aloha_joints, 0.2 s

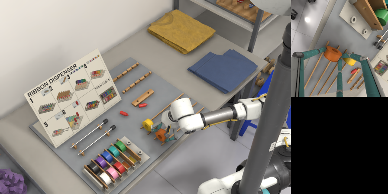R joints 69 36 -86 121 45 -81 65, 578 -11 57, 39 16 -91, 84 34 42, 42, tips 0 -59 199, 10 7 199, -9 7 199. Torso joints 327. Base. Camera -334 449 1449, 61 -26 -75, -40 -92 0
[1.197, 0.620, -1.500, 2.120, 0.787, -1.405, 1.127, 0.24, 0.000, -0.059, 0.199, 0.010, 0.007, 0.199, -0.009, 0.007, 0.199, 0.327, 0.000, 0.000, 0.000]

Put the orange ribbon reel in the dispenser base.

[1.208, 0.620, -1.493, 2.127, 0.802, -1.415, 1.128, 0.16, 0.000, -0.051, 0.199, 0.011, 0.003, 0.198, -0.009, 0.002, 0.198, 0.328, 0.000, 0.000, 0.000]
